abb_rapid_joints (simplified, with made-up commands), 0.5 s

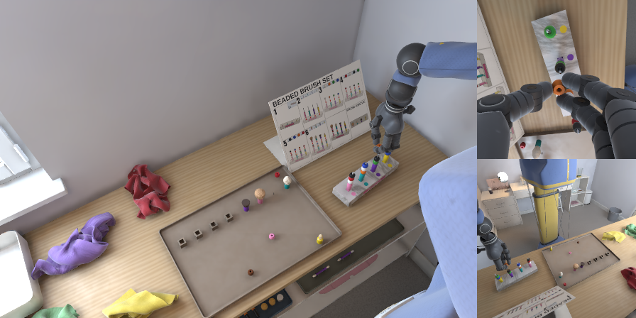R joints 97 86 -117 108 -69 -7 -47, 540 -666 192, 5 0 -100, -92 38 -4, 7, tips 0 -16 177, 15 16 178, -15 11 178. Torso joints 876. Base. Camera 133 215 1258, 50 -36 -79, -64 -77 -6
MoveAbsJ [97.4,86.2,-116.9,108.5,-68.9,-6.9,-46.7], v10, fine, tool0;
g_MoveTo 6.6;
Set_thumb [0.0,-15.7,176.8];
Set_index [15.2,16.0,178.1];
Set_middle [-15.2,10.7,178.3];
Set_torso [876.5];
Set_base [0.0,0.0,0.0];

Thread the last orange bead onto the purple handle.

MoveAbsJ [97.0,86.5,-116.9,108.3,-68.7,-7.4,-47.8], v20, fine, tool0;
g_MoveTo 0.0;
Set_thumb [0.0,-12.1,175.1];
Set_index [15.2,12.3,176.8];
Set_middle [-15.2,8.3,177.2];
